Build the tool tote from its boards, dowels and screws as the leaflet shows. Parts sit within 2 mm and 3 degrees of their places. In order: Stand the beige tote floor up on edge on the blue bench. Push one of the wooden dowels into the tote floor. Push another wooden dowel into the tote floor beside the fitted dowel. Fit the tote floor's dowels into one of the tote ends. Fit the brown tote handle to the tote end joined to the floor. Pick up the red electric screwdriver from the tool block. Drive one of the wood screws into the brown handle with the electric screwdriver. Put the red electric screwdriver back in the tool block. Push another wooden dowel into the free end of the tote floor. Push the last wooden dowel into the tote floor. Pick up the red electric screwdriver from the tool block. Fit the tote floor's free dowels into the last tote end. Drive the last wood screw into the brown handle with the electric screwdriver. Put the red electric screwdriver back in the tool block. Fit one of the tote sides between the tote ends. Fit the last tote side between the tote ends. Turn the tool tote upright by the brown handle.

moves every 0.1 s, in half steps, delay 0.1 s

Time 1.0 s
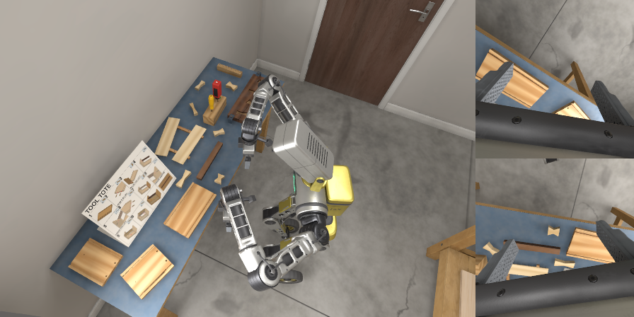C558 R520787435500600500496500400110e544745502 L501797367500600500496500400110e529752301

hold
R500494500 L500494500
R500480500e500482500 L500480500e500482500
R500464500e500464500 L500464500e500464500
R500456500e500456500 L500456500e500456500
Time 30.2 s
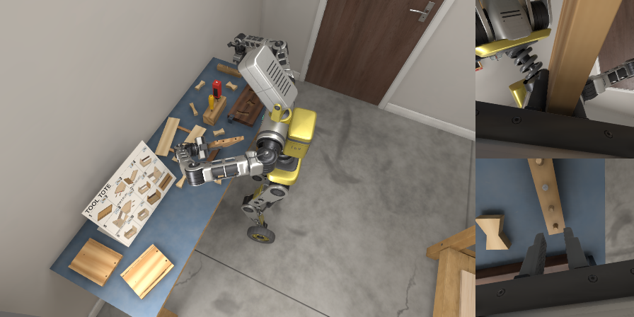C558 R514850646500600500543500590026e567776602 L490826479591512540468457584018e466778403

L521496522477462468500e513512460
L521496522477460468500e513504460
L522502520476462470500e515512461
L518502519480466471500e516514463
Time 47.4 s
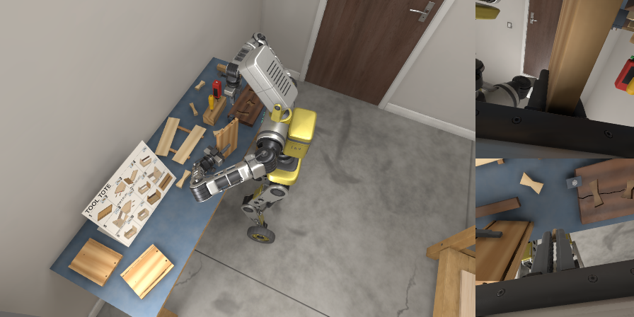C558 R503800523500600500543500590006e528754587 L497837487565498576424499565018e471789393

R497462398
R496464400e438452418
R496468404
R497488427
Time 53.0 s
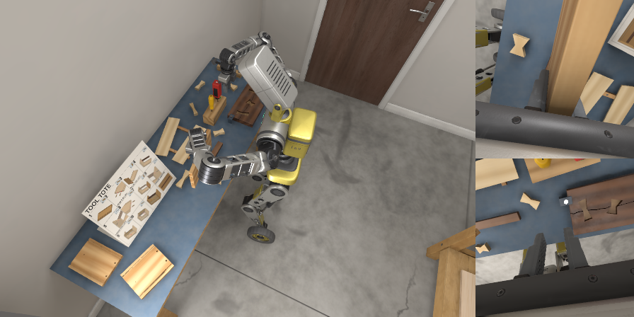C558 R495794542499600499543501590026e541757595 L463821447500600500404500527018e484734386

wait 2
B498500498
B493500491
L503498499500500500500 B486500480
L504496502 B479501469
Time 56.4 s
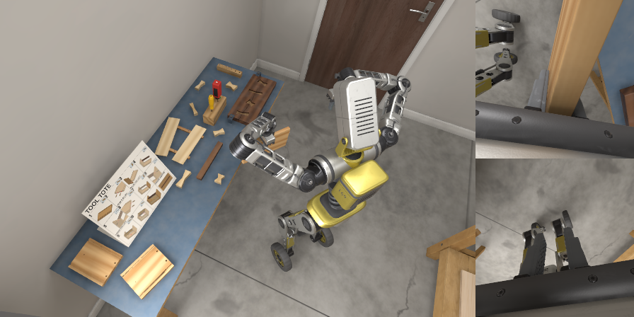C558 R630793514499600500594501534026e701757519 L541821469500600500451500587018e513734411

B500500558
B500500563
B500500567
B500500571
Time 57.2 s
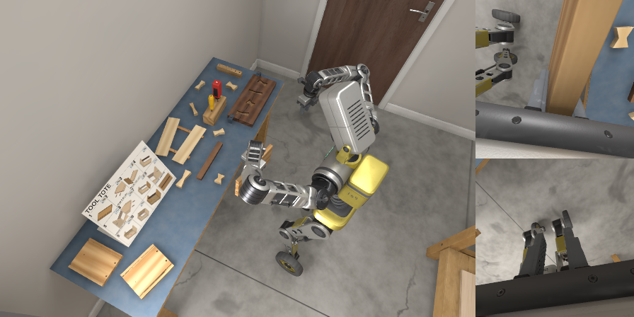C558 R588793504499600499571501571026e645757539 L526821426500600500419500558018e526734358

L501498498500498500500 B500500582
B500500582
B500500582
B500500581
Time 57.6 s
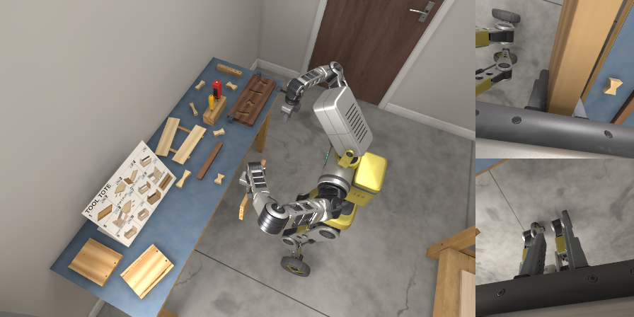C558 R566793491499600499550501586026e613757539 L526821399500600500406500535018e544734333

B500500580
B500500577
R502500501 B500500574
B500500571
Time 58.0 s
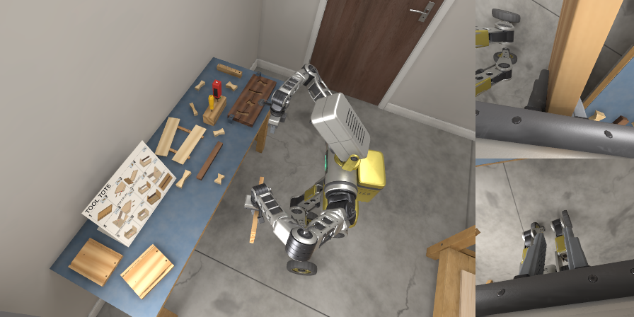C558 R549793473499600499528501596026e583757531 L533821374500600500401500512018e565734315

B500500567
L499498502 B500500562
B500500557
B500500552
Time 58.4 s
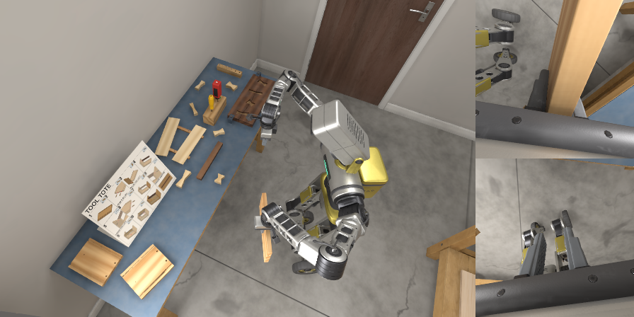C558 R539794455500600499508501600026e561758520 L542821356500600500400500491018e585734304

B500500546
B500500540
B500500533
R501500503500502500500 L499496502500502500500 B500500526
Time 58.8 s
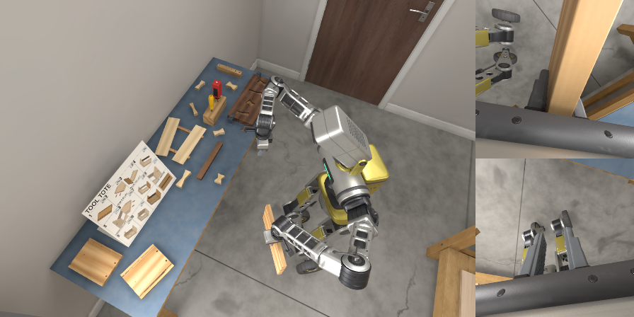C558 R534794443500600499494501600026e548758510 L551821344500600500402500478018e599734300

B500500519
B500500513
L499498502
B507500492
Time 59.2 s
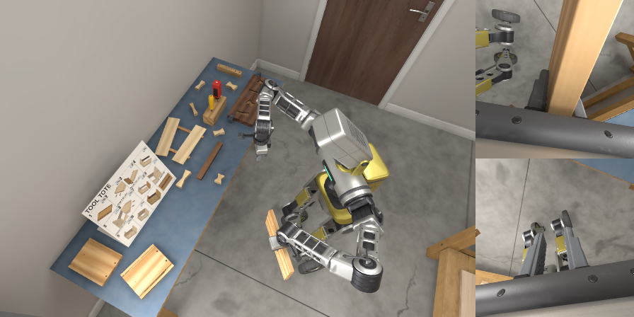C558 R532794438500600499490501599026e544758507 L555821340500600500404500474018e604734299

B520499473
R497502503 B534499456
L493500501 B544498445
B547498442
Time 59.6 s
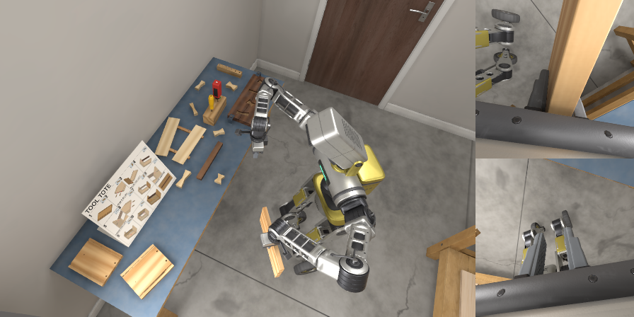C558 R525793445499600499499501600026e544758514 L538821346500600500401500483018e578734300

L499498502 B543498446
B533498457
B520499473
B509500488
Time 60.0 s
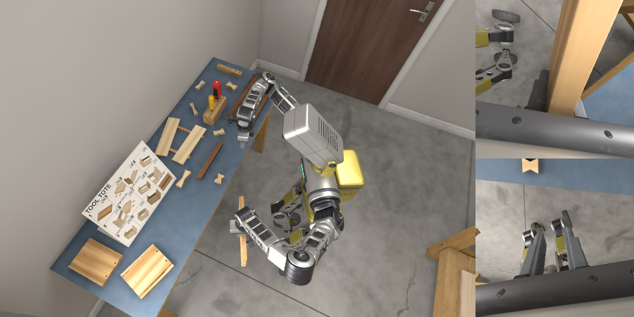C558 R514794457500600499514501599026e543758522 L511821357501600500400501498018e548734305

R503498497 L506496496 B511500485
L503498497 B523499469
R495502502 B537498452
L491500505 B546498443
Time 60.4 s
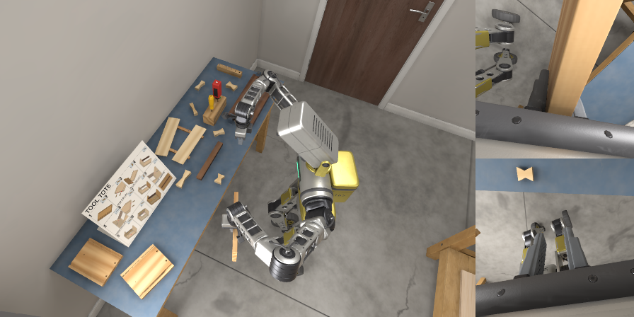C558 R511793463499600499522501598026e543758527 L501821364500600500400500505018e530734310

R499500502 B546498443
B539498451
B528499465
B514500482
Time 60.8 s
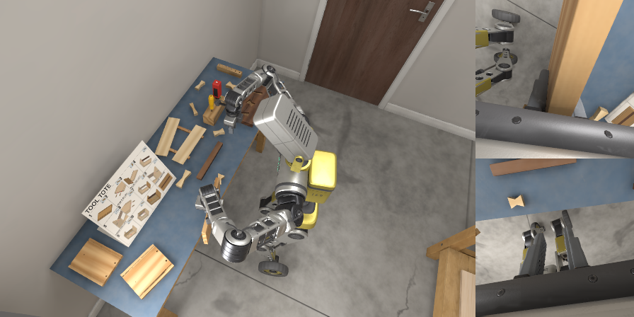C558 R501794479499600499537501593026e544758535 L475821382500600500402500521018e498734324

B508500488
L506496496 B517499478
B532499460
B543498447
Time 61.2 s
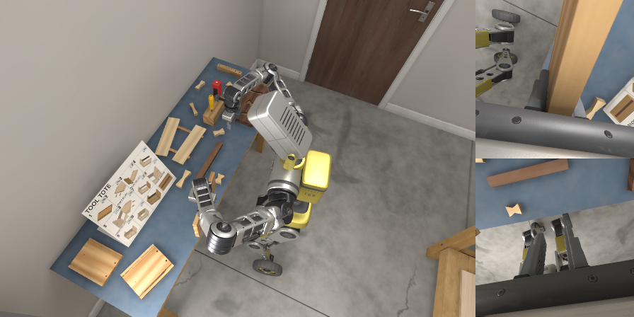C558 R500793485499600499543501590026e546757539 L468820390499600500404499528018e484734331

L494500504 B547498442
L501498503 B545498445
B536499456
B521499473
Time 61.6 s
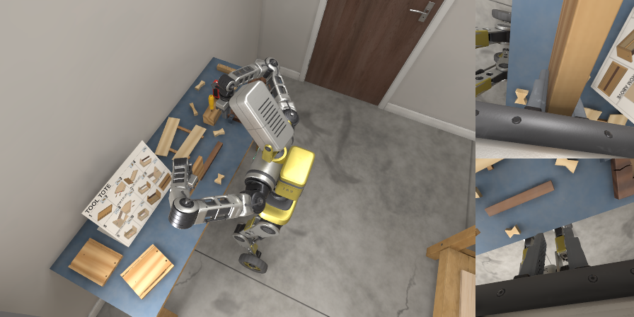C558 R494793503499600499558501582026e549758548 L446821415500600500410500543018e454734353

L504496495
hold
hold
hold
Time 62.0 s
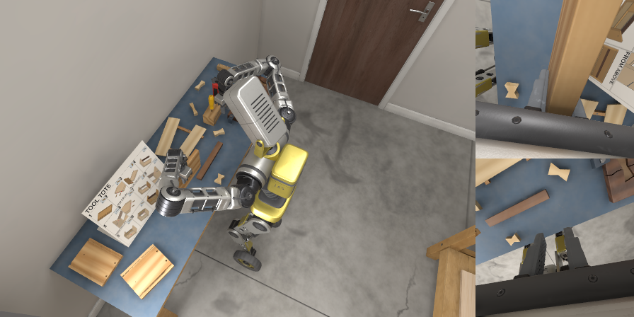C558 R494793506499600499560501580026e549758549 L444821419500600500411500546018e452734355

R497502501
hold
hold
hold
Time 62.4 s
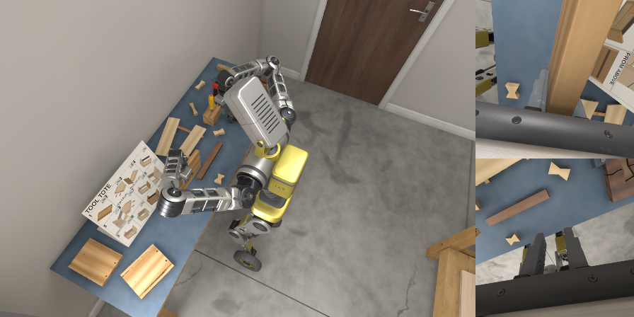C558 R494793506499600499560501580026e549758549 L444821419500600500411500546018e452734355

R489524486500476500500 L469496462486500507500e496518483
R480550471500452500500 L437496424472500514500e492536468
R475558463500442500500 L424496410467498516500e491544466
R474558465500442500511 L424494410466498518500e491546470
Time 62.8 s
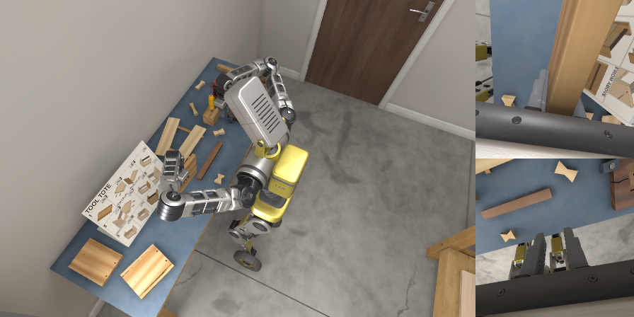C558 R491799503499600499545501589026e546759548 L437820411495599489411500546018e451737352

R475558467500444500500 L425492412466500518500e492548473
R476558465500444500523 L423494412464500517500e493546477
R476556465499444502500 L424494410464498517500e494544478
R476556465499444502500 L426492411466498518500
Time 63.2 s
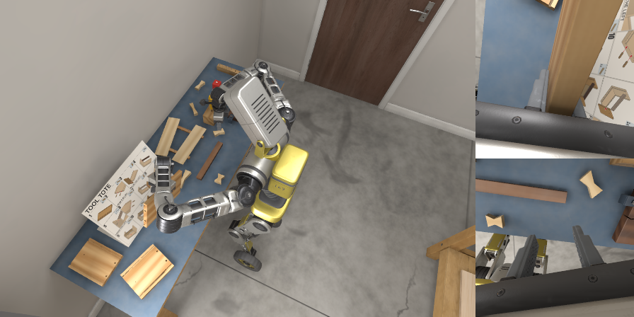C558 R485813494500600499497501600049e534766546 L418820389481590461411501545018e449750344

R478556466502444501500 L428490411466498518500
R478558466502444501500 L425488412466500518500e499520493
R475558467499444502500 L425488412464500517500e499520493
R475558467500444500500 L427490413464500517500e495526498
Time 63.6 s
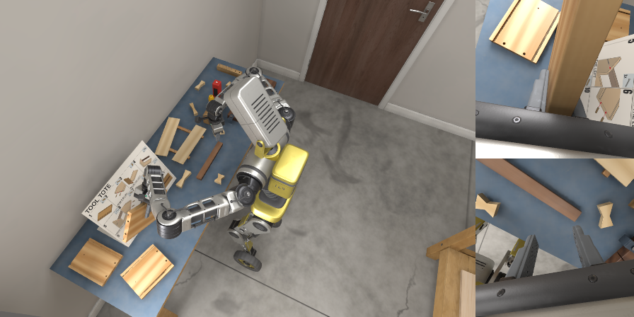C558 R480826486500600500455500589049e525773541 L402818370471574439410501544018e449754342

R476556465500444500500 L426488415465500520500e495528498
R476556465500442500500 L426488415465500520500e495530498
R477556468500444500500 L426486415464500517500e492530503
R479556469499448502500 L432486422467500516500e490530507
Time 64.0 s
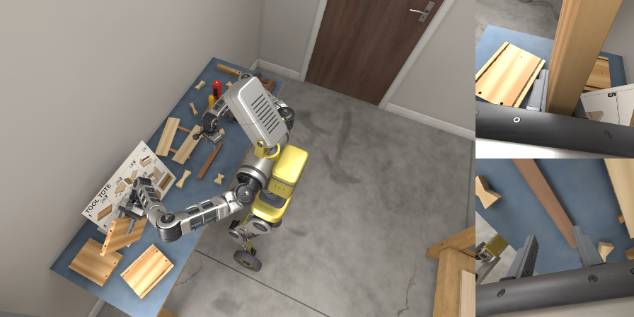C558 R474839479501600500421500562049e517779535 L386816351463551422410500543018e447760342

R485556478499464502500 L460490452480500511500e495524502
R494550489500482500500 L487494485e497510501
R499530497500494500500
R500510500
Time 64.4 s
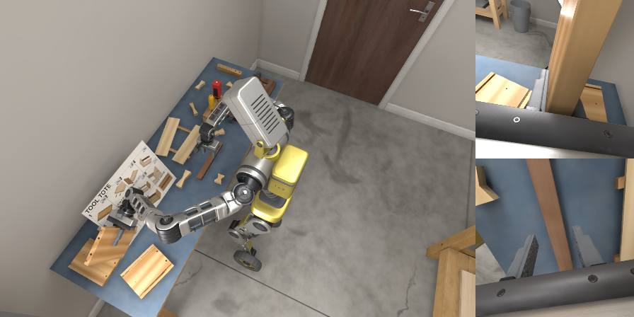C558 R472850475501600500409501542049e514784532 L378815342461539417409500543018e447763342

R498500499499500502500
R500498500
L497498497495500502500
L478502471481500509500
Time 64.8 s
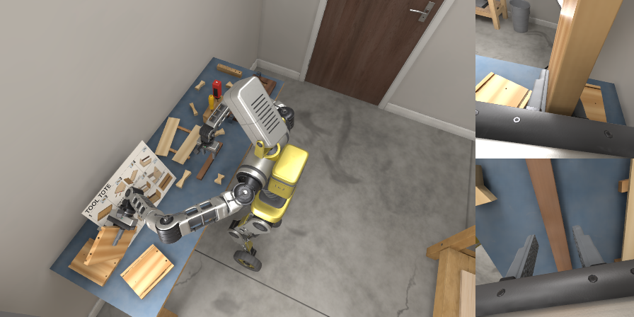C558 R471851475500600500409500542049e514784532 L378815342461539417410500543018e447763342

R500500500 L459506445467500516500
L450506434461500520500
L452506440463502519500
L468514460473502512500
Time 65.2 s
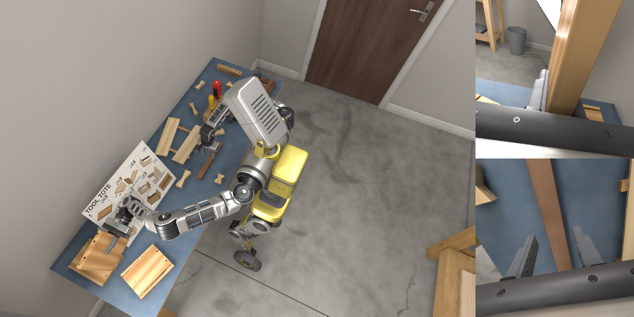C558 R471851475500600500409500542049e514784532 L369816330458513410409500542018e443770349

L484522478483500508500
L493516490
hold
hold
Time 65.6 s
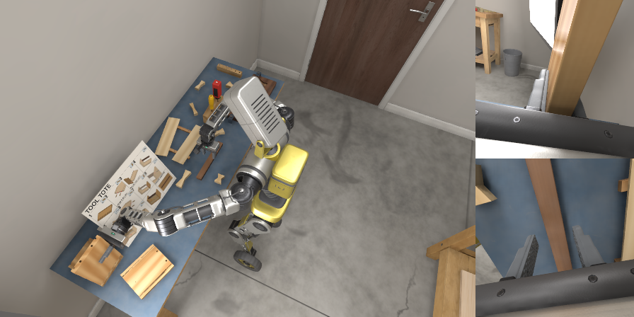C558 R471851475500600500409500542049e514784532 L366820326457501410410500543018e442775352

L502498501
hold
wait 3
L502500501
L502504501
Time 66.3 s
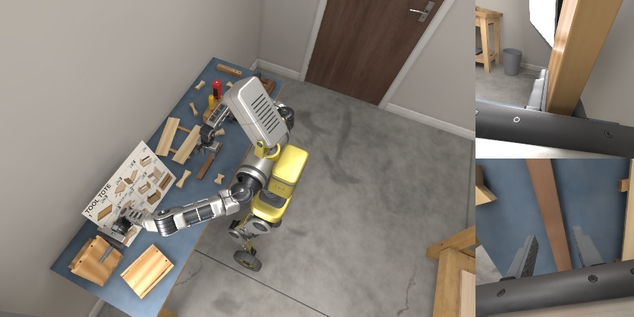C558 R471851475500600500409500542049e514784532 L366820326457502410410500543018e442775352

L500506500497502501500
L500506500
L500506500
L502508501
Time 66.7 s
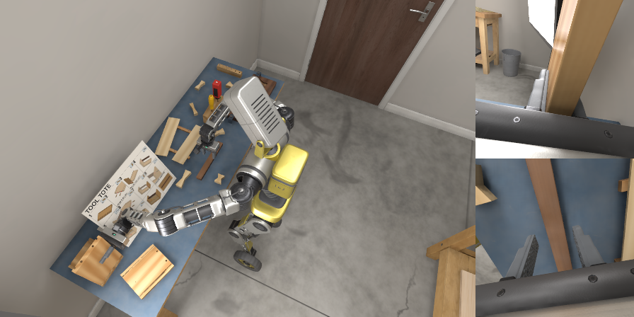C558 R471851475500600500409500542049e514784532 L366822326457501410410500543018e442776353

L502510501
L500510500
hold
hold
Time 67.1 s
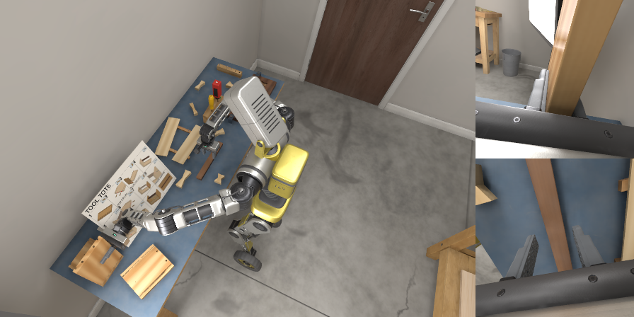C558 R471851475500600500409500542049e514784532 L366823326457501410410499543018e442778354

hold
L500512500501500498500
L502520501503500497500
L502526501506500496500
L500532500507500494500
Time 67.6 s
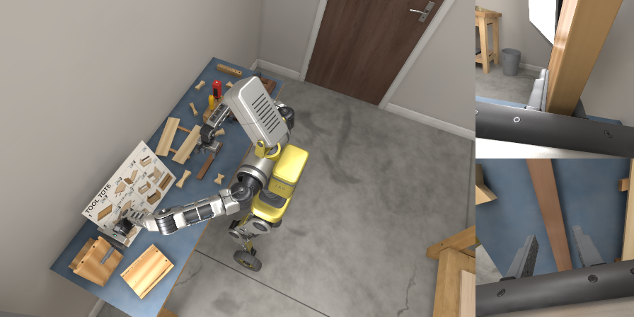C558 R472851475500600500409500542049e514784532 L366824326457501410410499543018e442778354

L501538503510500493500
L501542503
L502542501510500493500
hold
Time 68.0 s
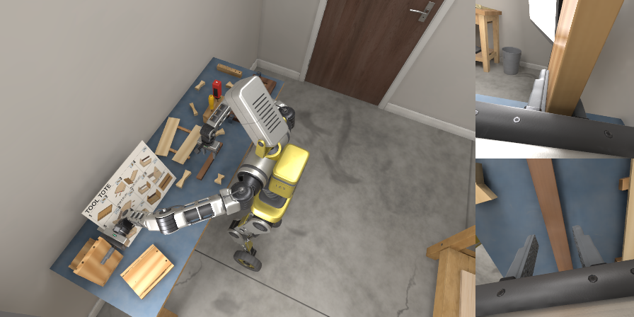C558 R472851475499600500409500542049e514784532 L366825326457502410410499543018e441779354

hold
R495522498501500498500 L502508501501500498500
R495542498 L502478501496500500500e501476494
R496544498501500498500 L501448503
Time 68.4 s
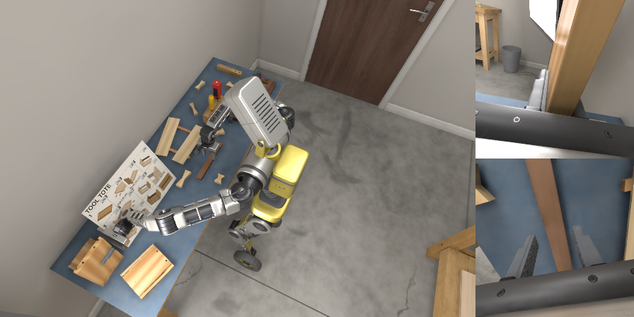C558 R471856475501600500409500542049e514786531 L366824326456503410410501544018e442777353

R502534501 L502426501
R504530502 L503450499
R500528500 L501482498498500504500
R500526500
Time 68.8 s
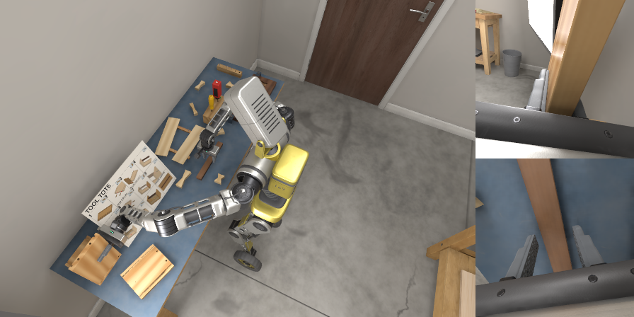C558 R471863475501600500409501542049e514790530 L366815326457502410410501543018e443771350

R502524501
R500514500
hold
R500500500
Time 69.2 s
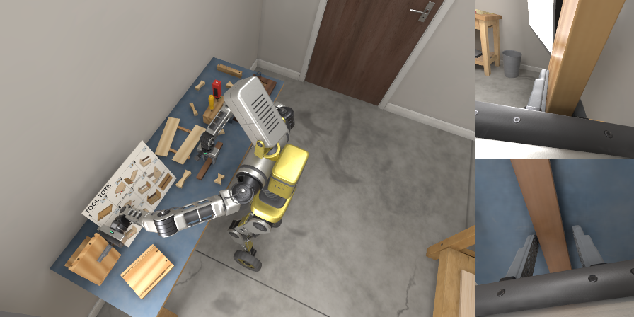C558 R471866475501600500409501542049e514792529 L366815326457502410410501543018e443771350

R502500501500500500460 L499496502498500504500
R502500501500500500460
R502500501500500500465
hold
